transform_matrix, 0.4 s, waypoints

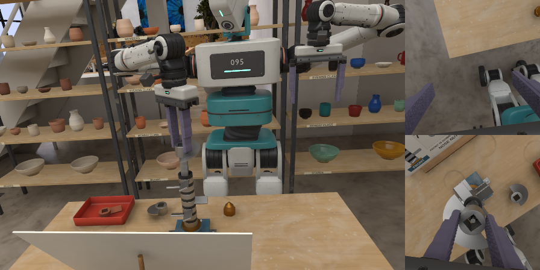R 536 -151 303, 0 0 -100, -65 -76 0, 42. L 300 249 358, 0 0 -100, 0 -100 0, 128. Base. Camera 1204 22 587, -92 -16 -35, -14 99 -8
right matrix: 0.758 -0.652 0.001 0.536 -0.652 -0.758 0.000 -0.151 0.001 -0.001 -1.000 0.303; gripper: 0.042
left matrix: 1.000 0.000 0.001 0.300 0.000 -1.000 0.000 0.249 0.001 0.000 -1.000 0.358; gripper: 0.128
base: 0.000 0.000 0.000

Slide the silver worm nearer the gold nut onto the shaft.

right matrix: 0.761 -0.648 0.004 0.536 -0.648 -0.761 0.002 -0.151 0.002 -0.004 -1.000 0.264; gripper: 0.030
left matrix: 1.000 0.000 0.001 0.301 0.000 -1.000 0.000 0.249 0.001 0.000 -1.000 0.358
